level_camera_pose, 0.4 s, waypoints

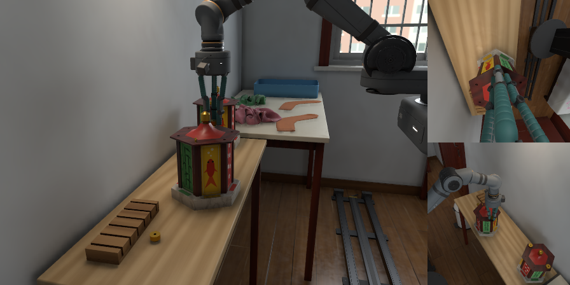R -3 246 965, 0 100 0, 91 0 42, 23. Base. Camera 1214, 0 31 95, 100 1 0
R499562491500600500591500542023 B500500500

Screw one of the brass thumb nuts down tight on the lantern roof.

R499562491500600500590500457017
